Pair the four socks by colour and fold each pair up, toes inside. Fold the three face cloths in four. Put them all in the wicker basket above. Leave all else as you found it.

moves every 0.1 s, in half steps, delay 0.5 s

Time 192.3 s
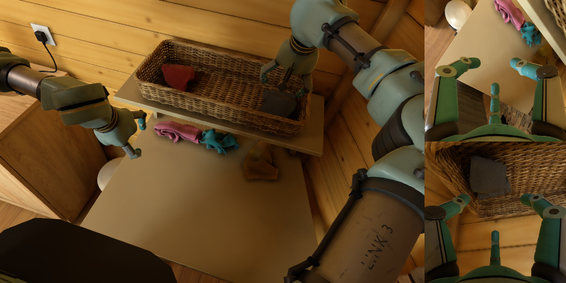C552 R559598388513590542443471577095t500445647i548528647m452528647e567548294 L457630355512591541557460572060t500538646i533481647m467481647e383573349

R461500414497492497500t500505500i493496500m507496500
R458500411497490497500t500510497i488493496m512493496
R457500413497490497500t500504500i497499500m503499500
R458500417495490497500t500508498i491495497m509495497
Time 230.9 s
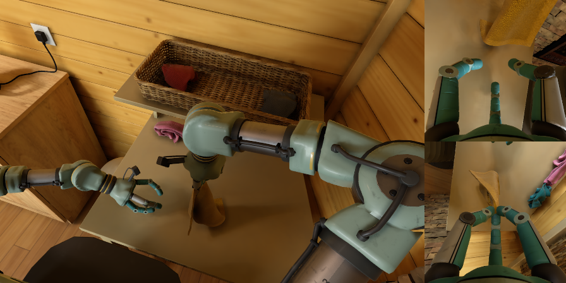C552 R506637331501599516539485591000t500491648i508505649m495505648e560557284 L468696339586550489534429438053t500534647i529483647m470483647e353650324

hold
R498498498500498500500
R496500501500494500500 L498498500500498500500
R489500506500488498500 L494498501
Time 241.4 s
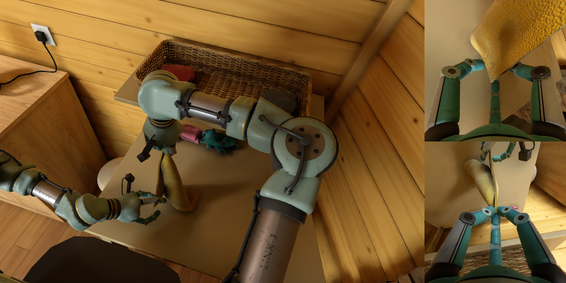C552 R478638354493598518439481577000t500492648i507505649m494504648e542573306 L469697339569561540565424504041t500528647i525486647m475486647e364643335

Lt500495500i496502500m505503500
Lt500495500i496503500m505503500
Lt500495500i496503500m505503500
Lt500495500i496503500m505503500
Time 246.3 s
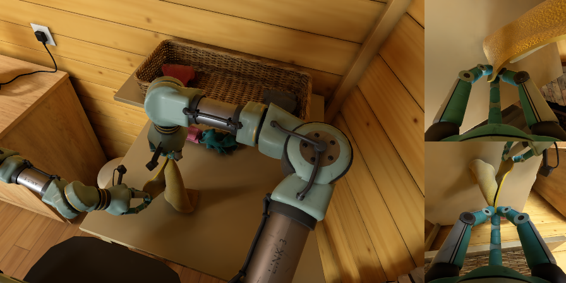C552 R482638350493598519431481570000t500492648i507505649m494504648e547573304 L460692340565568534571430507000t500505647i509493648m496497647e358631336

R520500476 L481468502496502511500
R520500476500500500500 L482466500497502514500
R520500476 L484462499497500514500
R520500476 L484460499497500516500
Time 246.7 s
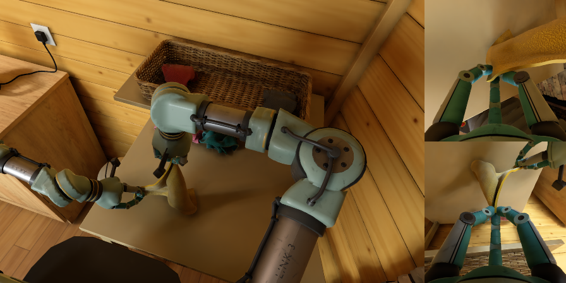C552 R485638346493598519427482566000t500492648i507505649m494504648e551574302 L454688341561574528575434510000t500505647i509493648m496497647e353621336

R520502474 L486458499497500516500
R522502474 L486456499497502516500
R522504474 L486454499497502514500
R520502476 L486454497497502514500
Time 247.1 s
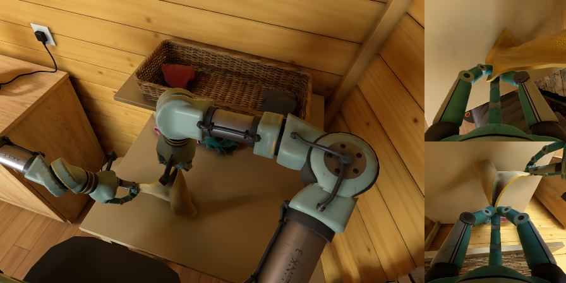C552 R488638342493598518426482565000t500492648i507505649m494504648e554573299 L451683342557579524579440511000t500505647i509493648m496497647e352612337

R520502476 L488454497497500516500
R520502476 L490454498499500516500
R520504476 L495454497499500516500
R519504478e521514488 L495456497497502514500
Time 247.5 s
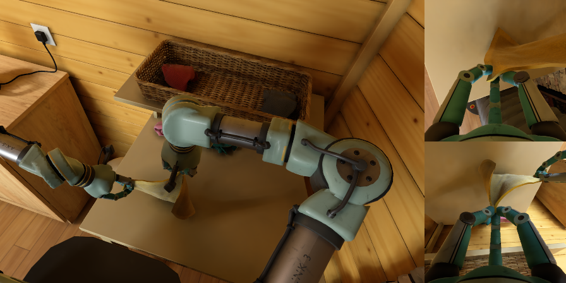C552 R491639338493598519426482565000t500492648i507505649m494504648e558573297 L448677342550584523584447512000t500505647i509493648m496497647e354602337

R517502477 L497458495497502514500
R517502479500498500500 L498458498497502514500
R517502479500496498500 L503458497499500514500
R516502481500490498500 L505456497501500515500
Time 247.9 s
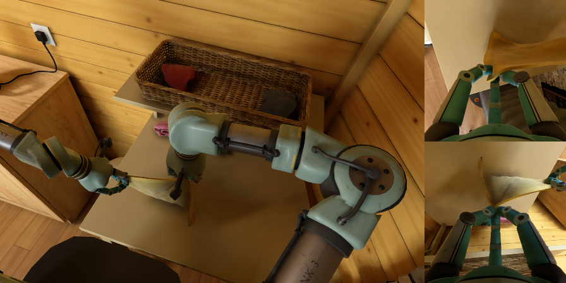C552 R494640335493598519426482565000t500492648i507505649m494504648e561574294 L445669342543588521588454512000t500505647i509493648m496497647e355592337

R518502481501486496500 L507456495501500515500
R518504481499482494500 L507454495501500515500
R519504479499480494500 L507454495501500515500
R516504481499478494500 L507454495501500515500
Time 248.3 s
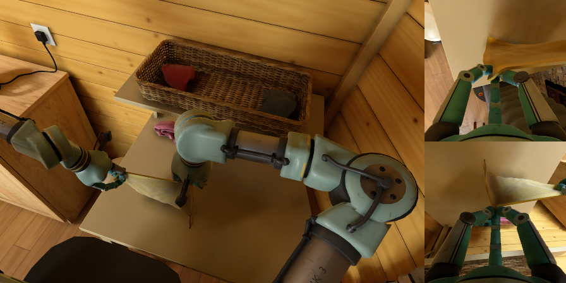C552 R497641332493598519426482565000t500492648i507505649m494504648e565575292 L444663342536591519591461512000t500505647i509493648m496497647e358583337

R516502481501476494500t500523486i473483479m527483479 L507456497501500515500
R514502483502476492500t500526483i469481474m530481474 L507458497501500515500
R516502485502476492500t500529480i466479469m534479469 L507460497499500512500
R513502486500478492500t500532477i463477464m537478464 L507464497500500510500
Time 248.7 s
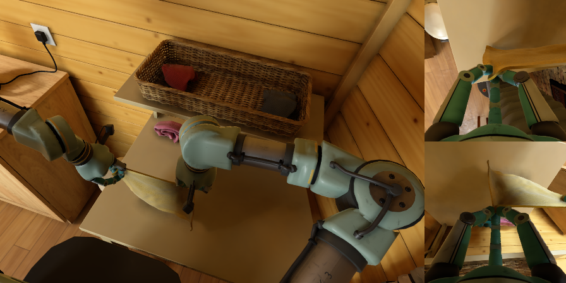C552 R500641329493598518421484560000t500492648i507506649m494504648e567576290 L445656342529594519594469512000t500505647i509493648m496497647e364574336

R511502486499480494500t500534474i460475458m539476458 L505470497500500508500
R508500490499484494500t500536471i458474453m541474453 L502478498501500506500
R508500491 L500484498501500506500
hold
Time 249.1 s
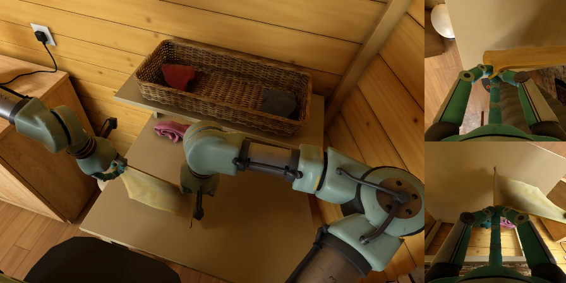C552 R502642326494598518414486549000t500492648i507506648m494505648e570577288 L446649341521596520597477511000t500505647i508494647m496497647e370565335

R503500495500498498500
hold
hold
hold
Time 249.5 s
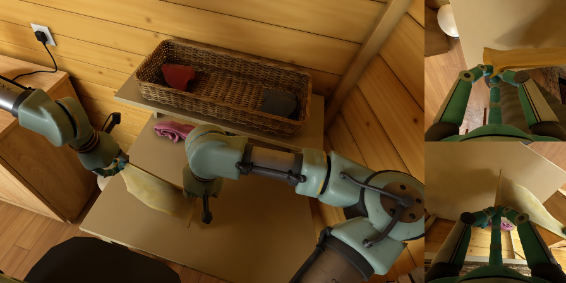C552 R504643325495598517408489539000t500493648i507506648m495505648e571578287 L447644341516597519598482511000t500506647i508494647m496497647e374559333

hold
hold
hold
hold
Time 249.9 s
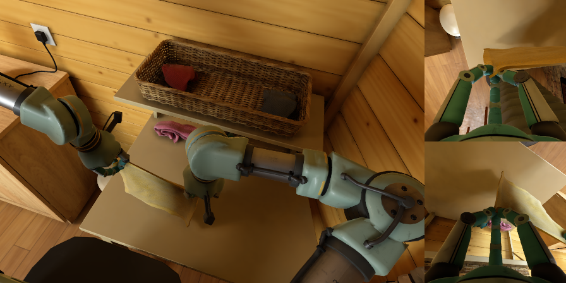C552 R504643324496598518407490536000t500494647i505508648m495504648e571578287 L448643341514597519598484511000t500506647i508494647m496497647e375558333

hold
hold
hold
hold
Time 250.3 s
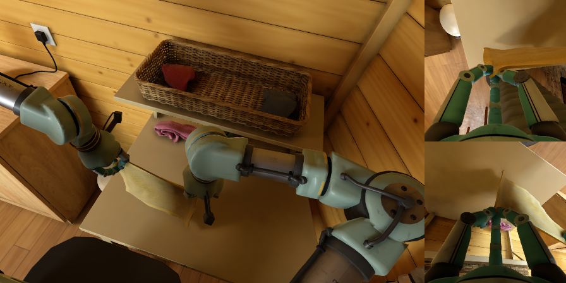C552 R504643324496598518407490536000t500494647i505508648m495504648e571578287 L448643341514597519598484511000t500506647i508494647m496497647e375558333

hold
hold
R503500497 L496502501
R503504497 L496506501
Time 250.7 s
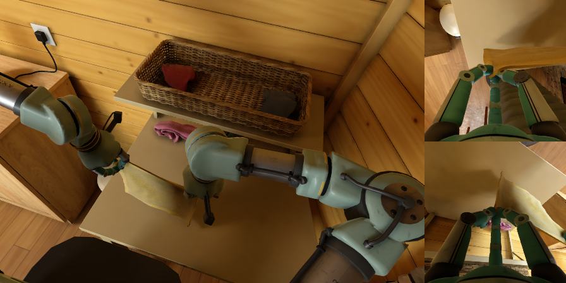C552 R504643324496598518407490536000t500494647i505508648m495504648e571578287 L448643341514597519598484511000t500506647i508494647m496497647e375558333

R502508498 L496512501
R502512498 L496516501
R502514498 L496520501
R502516498 L496524501
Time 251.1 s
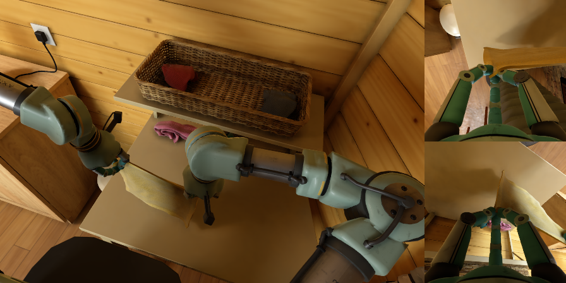C552 R504643324496598518407490536000t500494647i505508648m495504648e571578287 L448643341514597519598484511000t500506647i508494647m496497647e375558333

R502518498 L496526501
R502520498 L496526501
R504520501 L497524503
R505520503 L497524505
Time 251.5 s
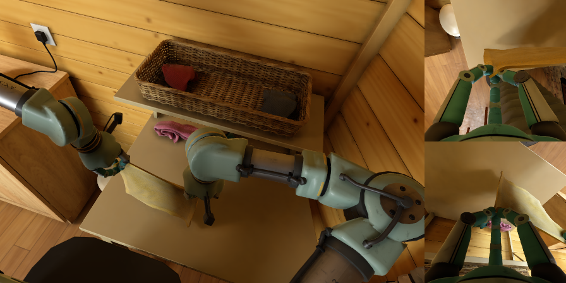C552 R504644324496598518407490536000t500494647i505508648m495504648e571579287 L448645341514597519598484511000t500506647i508494647m496497647e375559333

R507520508 L498522510
R506520510 L499524512
R507522514 L502524517
R509522516 L502524519
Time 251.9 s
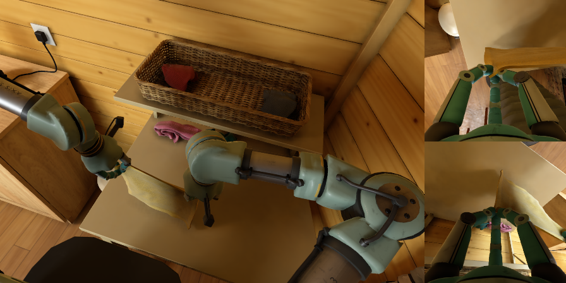C552 R504647325496598518407489536000t500494647i505508648m495504648e571581288 L448649341514597519598484511000t500506647i508494647m496497647e376562335

R510524521 L503524523
R510526521 L503524523
R509526523 L503524523
R509526523 L503526523
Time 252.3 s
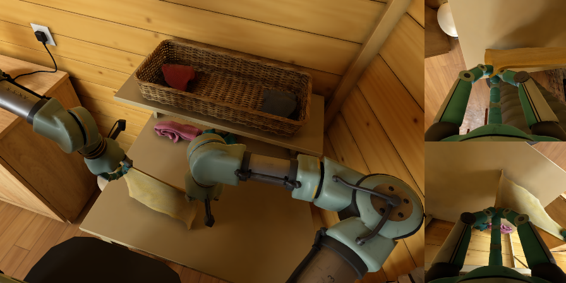C552 R505651326496598518407490536000t500494647i504508648m495505648e572584289 L448653343514597519598484511000t500506647i508494647m496497647e377565337

R509526523 L503526525e505524513
R509526523 L505528526e507526514
R511528523 L504528528e507526514
R511530525 L504530528e509528514
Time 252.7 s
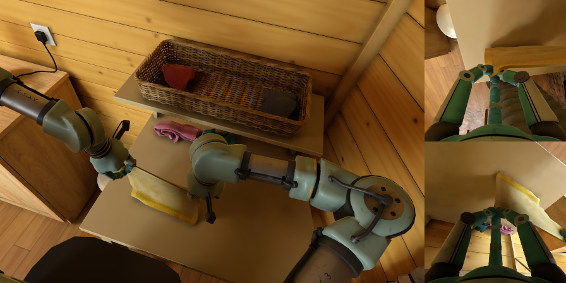C552 R506655329496598518407490536000t500494647i504508648m495504648e572588290 L449657346514597519598484511000t500506647i508494647m496497647e378568340

R513532527 L504530529
R512532529 L505532532
R512532529 L506532530
R512530529 L506532530
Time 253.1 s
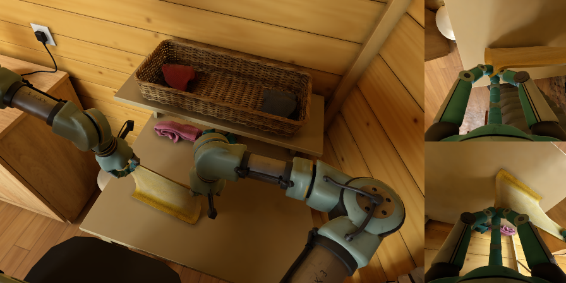C552 R507659333496598518407490536000t500494647i504508648m495504648e572592291 L450661350514597519598484511000t500506647i508494647m496497647e379572342

R513528527 L504530529
R513528527 L504528529
R511528525 L504528529
R511528525500498498500 L504528528
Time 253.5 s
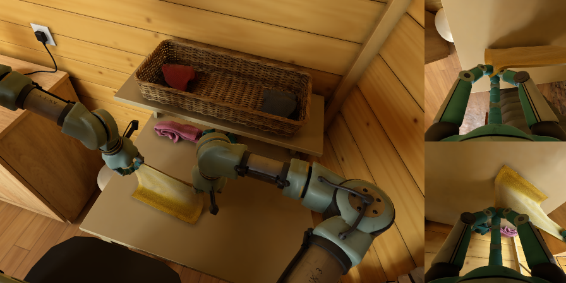C552 R508664338496598518407490536000t500494647i504508648m495504648e571597293 L452666355514597519598484511000t500506647i508494647m496497647e381576344

R511528527 L504530528500500500500
R513530527498496498500 L504530529e506542511
R513530527498494498500 L504530529498500500500e501554513
R513530527498494500500 L504530529e506552511
